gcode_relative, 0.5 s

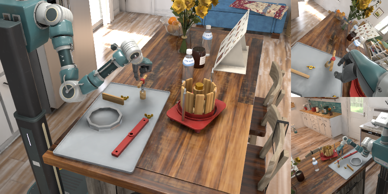R 142 -520 176, 3 8 -100, 99 -16 2, 11, tips 15 28 124, 15 65 125, 7 43 74, -10 40 66, -22 39 60. Base. Camera -1012 -1026 904, 77 32 -56, 37 -93 -2

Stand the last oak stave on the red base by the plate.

G91 G1 X-27.0 Y87.1 Z-78.9 A8.2 B-0.6 C3.5 S10.5
